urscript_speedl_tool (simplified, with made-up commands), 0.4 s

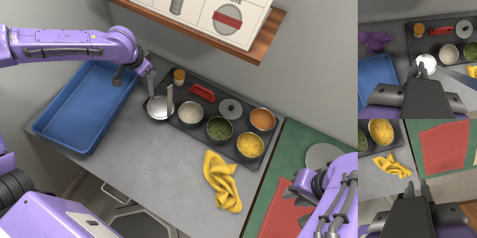R 309 544 62, 0 100 0, 83 0 -55, 20. L -76 600 481, 31 91 28, 67 1 -75, 7. Base. Camera 798, 4 89 45, 100 -4 0

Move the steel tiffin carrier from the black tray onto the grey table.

right: speedl(in_tool([0.034, -0.127, 0.039, -0.01, 0.00, 0.18]), a=5)
right: rq_move(200)
left: speedl(in_tool([-0.024, 0.048, -0.014, -0.24, 0.02, 0.50]), a=5)
left: rq_move(254)
set_base([0.000, 0.000, 0.000])
